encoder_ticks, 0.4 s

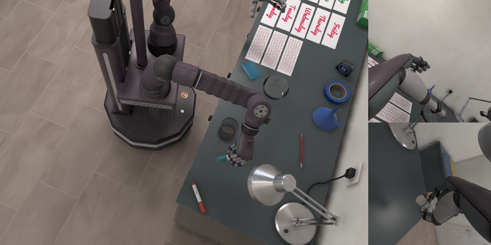R joints -10 6 -23 91 -63 86 58, 428 -566 997, -46 -15 -88, 31 -95 0, 8, tips 14 24 140, 15 58 141, 7 37 67, -9 36 58, -23 35 53. L joints 15 -7 10 117 105 48 -53, 533 88 1099, 26 -97 -1, -92 -24 -29, 114, tips 15 24 137, 21 -109 141, 4 -109 141, -13 -110 136, -28 -111 118. Torso joints 288. Camera 215 -969 2271, 1 38 -92, 99 11 6
1931,2120,1784,3083,1333,3022,2713,8,14,24,140,15,58,141,7,37,67,-9,36,58,-23,35,53,2224,1965,2159,3376,3242,2596,1443,114,15,24,137,21,-109,141,4,-109,141,-13,-110,136,-28,-111,118,288

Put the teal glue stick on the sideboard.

1934,2221,1806,3098,1342,2910,2748,0,15,34,138,16,49,138,7,37,67,-9,36,58,-23,35,53,2224,1964,2159,3377,3241,2597,1444,114,15,24,137,21,-109,141,4,-109,141,-13,-110,136,-28,-111,118,288
